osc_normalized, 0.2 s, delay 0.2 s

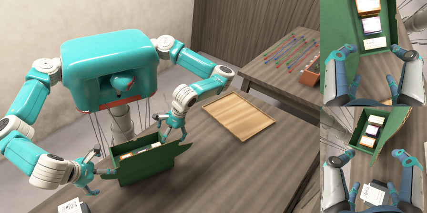R 516 -175 1032, -34 43 -84, 82 -31 -49, 102, tips 0 -58 123, 58 0 123, 0 58 123, -58 0 123. L 409 137 976, -13 -21 -97, -78 -58 23, 94, tips 0 54 123, 53 0 123, 0 -54 123, -54 0 124. Base. Camera 954 -121 1676, -69 27 -67, 38 92 -2

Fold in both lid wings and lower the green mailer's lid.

[0.007, 0.007, 0.001, 0.000, 0.000, 0.000, -0.71, 0.000, 0.000, 0.000, 0.000, 0.000, 0.000, 0.000, 0.000, 0.000, 0.000, 0.000, 0.000, 0.154, 0.206, 0.114, -0.111, 0.071, -0.086, -0.55, 0.000, 0.013, 0.005, 0.011, 0.000, 0.000, 0.000, -0.008, 0.001, -0.016, 0.000, 0.000, 0.000, 0.000, 0.000]
